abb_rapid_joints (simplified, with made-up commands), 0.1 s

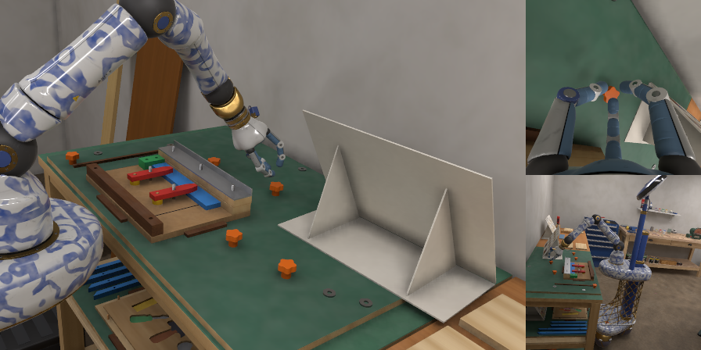R joints 13 43 32 97 99 -36 -27, 684 33 83, 56 -20 -80, 6 -96 28, 22, tips 0 -18 147, 16 10 147, -17 10 147. Torso joints 530. Base. Camera -133 -915 593, 59 71 -39, 79 -61 8
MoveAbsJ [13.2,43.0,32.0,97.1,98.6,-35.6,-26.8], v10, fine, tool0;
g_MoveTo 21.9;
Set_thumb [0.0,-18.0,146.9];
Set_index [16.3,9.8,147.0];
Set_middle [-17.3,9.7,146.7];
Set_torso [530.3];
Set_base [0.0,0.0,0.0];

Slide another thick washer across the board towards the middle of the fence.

MoveAbsJ [17.1,49.7,37.0,86.9,105.0,-32.2,-43.9], v500, fine, tool0;
g_MoveTo 14.7;
Set_thumb [0.0,-15.4,145.9];
Set_index [13.0,7.8,145.9];
Set_middle [-14.3,8.2,145.7];
